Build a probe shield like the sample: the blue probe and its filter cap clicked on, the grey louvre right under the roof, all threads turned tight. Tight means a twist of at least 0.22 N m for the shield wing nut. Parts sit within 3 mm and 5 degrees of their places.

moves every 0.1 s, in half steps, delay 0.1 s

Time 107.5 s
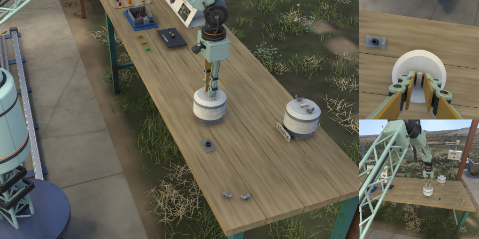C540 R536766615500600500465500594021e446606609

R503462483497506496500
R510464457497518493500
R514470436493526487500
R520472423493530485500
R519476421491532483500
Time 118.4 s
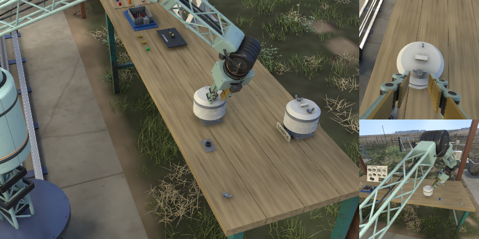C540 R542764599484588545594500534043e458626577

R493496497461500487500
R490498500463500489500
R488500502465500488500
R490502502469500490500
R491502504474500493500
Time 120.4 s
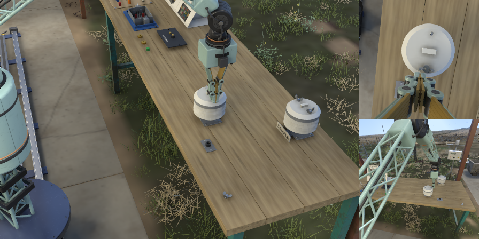C540 R539764599500600500593500536000e446605599

R470498534500482500500
R471498559500482500500
R490500565500482500500
R518502551500482502500
R541502531500482502500
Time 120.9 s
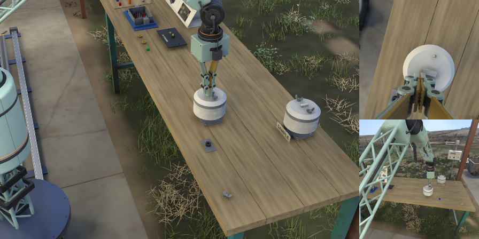C540 R534763610501600500586500551000e443602605

R551502512502482500500
R554500475502482500500
R549500446502482500500
R525502438502482498500
R494500446502482498500
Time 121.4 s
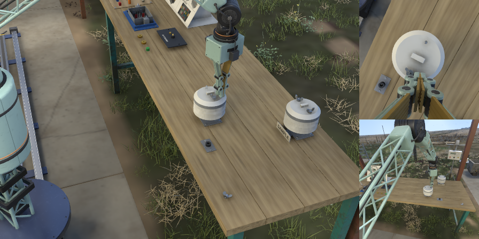C540 R546764606499600500576501565000e450611604

R466500462500482498500
R451500477500482498500
R441498509500482498500
R440498538498482500500
R464500556498482502500
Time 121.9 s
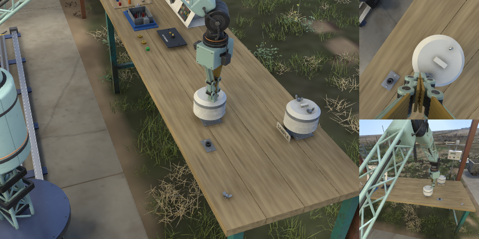C540 R535764601501600501564499577000e445604599

R497500556498482502500
R525500546499482504500
R543500532501482504500
R561502500500482502500
R566502471502482500500
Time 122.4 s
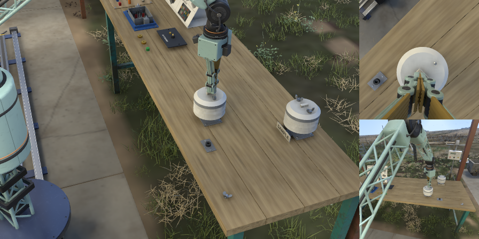C540 R539763613499600499550501587000e446605607

R548502452502482498500
R516502446502482498500
R487500452501482496500
R466500460500482498500
R440500487500482498500
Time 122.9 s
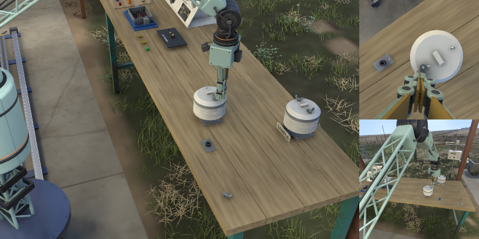C540 R544764601500600500534500594000e450610601

R431500513500482500500
R443498533498482500500
R475498548498482502500
R504502552499482504500
R530502547500482502500
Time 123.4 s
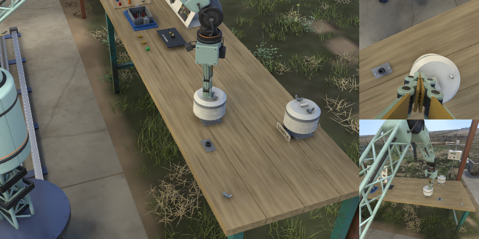C540 R532764607501600500517500599000e443601603

R556500524500482502500
R569500501500482502500
R562502476502482500500
R535502459502482498500
R506500448501482496500
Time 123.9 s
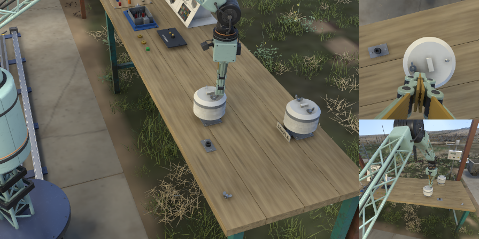C540 R546764609498600500500500600000e450611606

R484500448502482498500
R452500462502482498500
R432500485500482498500
R435498513498482500500
R457498533498482500500
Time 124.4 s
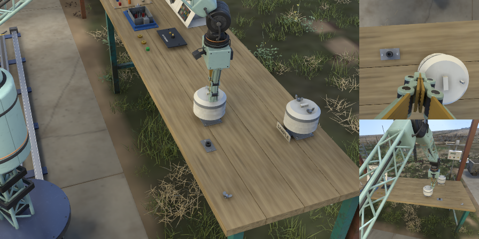C540 R536764600501600501483499598000e446605599

R483500548498482502500
R506500554499482504500
R542502547499482504500
R565502530500482502500
R566502503502482500500
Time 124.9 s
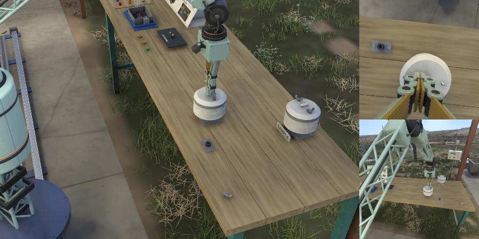C540 R538764612499600499466501594000e445604606

R550502476502482498500
R528500456503482495500
R506500448502482498500
R469500447502482498500
R445500456500482498500
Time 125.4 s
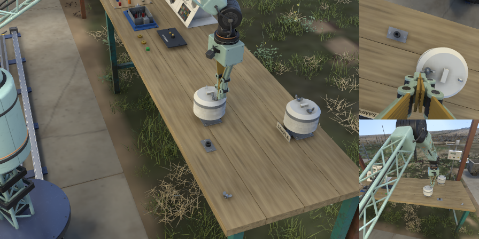C540 R546764603499600500450500587000e451611602

R446498476500482498500
R469498498498484500500
R487492505498490502500
R494480503
R498482502
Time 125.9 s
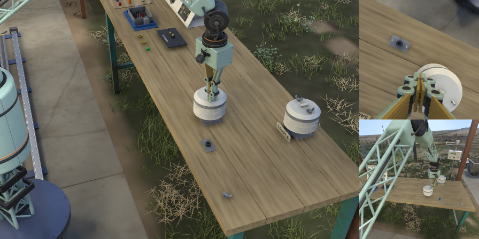C540 R536763599501600500439500579000e445603599

R500494502
hold
hold
R506500511500500500520
R512500522
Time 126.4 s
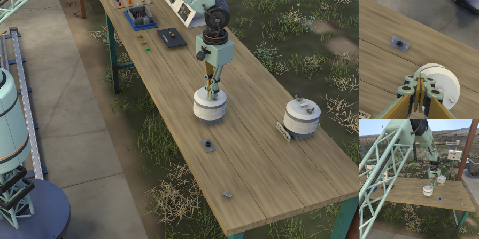C540 R536761600500600500439500580000e444603599

R516502530
R514506530
R508510521
R503514507500500500500
hold
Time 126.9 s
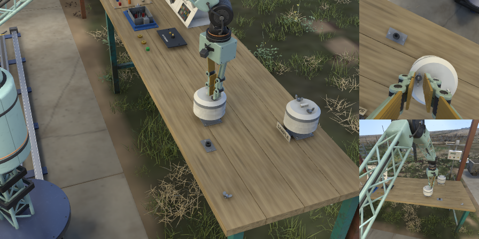C540 R539763606500600500439500579020e446605603

hold
hold
hold
R500502500500500500480
hold
R500500500
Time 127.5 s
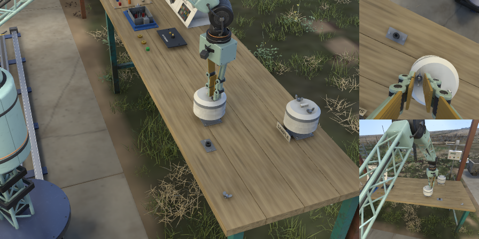C540 R540764606500600500439500580020e447606603

hold
hold
hold
R500500500500504500500
R500500500500524500500
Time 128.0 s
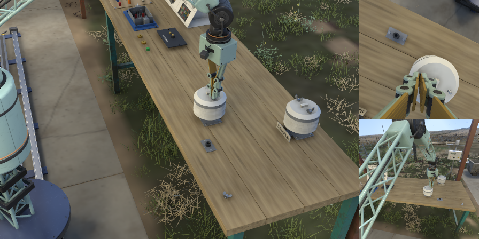C540 R540764606500600500440500580002e447606603

R500500500500546500500
R500500500500556500500
R500500500500558500500
R500500500500558500500
R500500500500560500500
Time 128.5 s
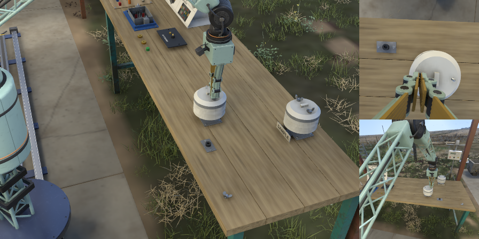C540 R540764606500600500480500598003e447606603

R500500500500560500500
R500500500500558500500
R500500500500558500500
R500500500500556500500
R500500500500538500500
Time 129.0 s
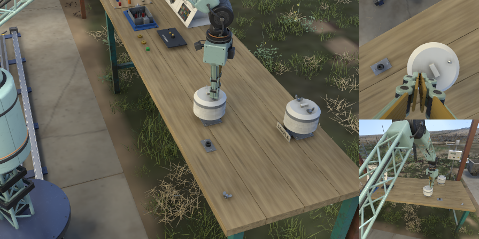C540 R540764606500600500533500595003e447606603

hold
hold
hold
R500500500500504500540
hold
hold
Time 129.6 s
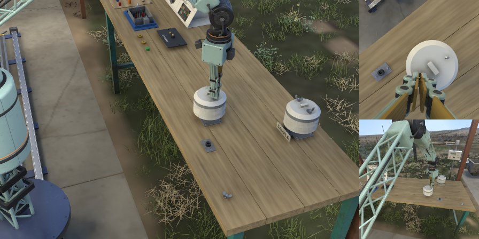C540 R540764606500600500542500591007e447606603

hold
hold
hold
R500492500
R500476498
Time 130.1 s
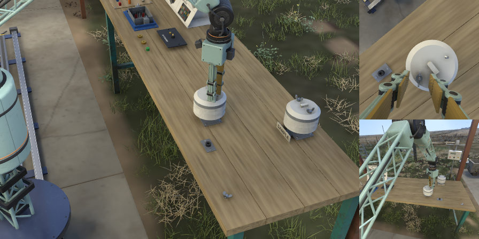C540 R540764606500600500543500590046e447606603

R501468484499494504500
R503472461498484511500
R507480440495478517500
R507480429494474522500
R506488426494472524500
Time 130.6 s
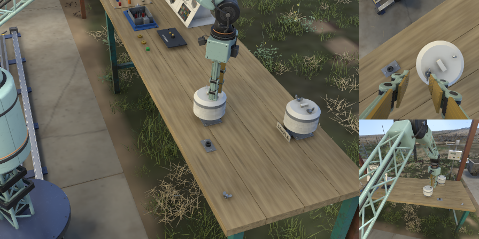C540 R540757598493600498534505594046e448607600

R507500423492470524500
R506514426492470524500
R506528427492472522500
R506536426490472522500
R506536427490470522500
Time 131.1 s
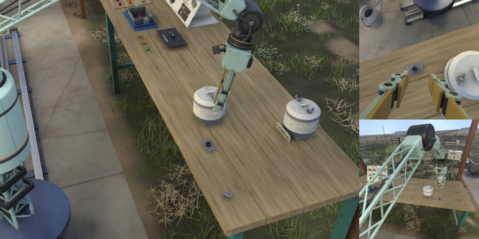C540 R542757578475596489506513599046e458623592

R506536427490470522500
R506536426490470522500
R506536427490470522500
R504536428490470522500
R506536427490470522500
